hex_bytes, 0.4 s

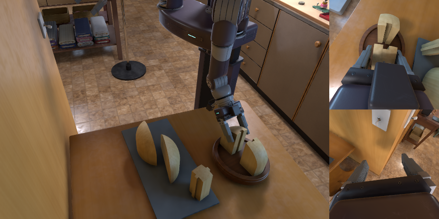R -363 408 1202, -63 55 -55, -77 -32 56, 94. L 282 699 665, 37 72 -59, -86 1 -52, 68. Base. Camera 816, 0 65 76, 100 -1 0

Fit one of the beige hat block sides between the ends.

8037FD80280080080000083F7FB73A7F17F07F2461800800800
